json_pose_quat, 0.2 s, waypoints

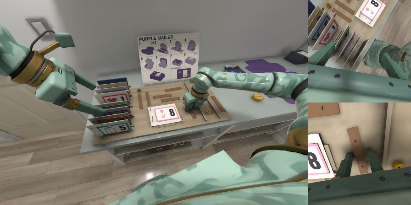R 397 -339 30, 1 0 -100, -4 -100 0, 36. L 416 68 266, 8 -46 -88, -99 -17 0, 110. Base. Head -21 51. Camera 154 -27 505, 58 -22 -78, -36 -93 0
{"right": {"position": [0.397, -0.339, 0.030], "rotation": [0.001, -1.000, 0.021, -0.003], "gripper": 0.036}, "left": {"position": [0.416, 0.068, 0.266], "rotation": [0.154, 0.742, -0.625, 0.185], "gripper": 0.110}, "base": [0.000, 0.000, 0.000], "head": [-0.366, 0.894]}

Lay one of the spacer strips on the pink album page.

{"right": {"rotation": [0.002, -1.000, 0.021, -0.003], "gripper": 0.000}}
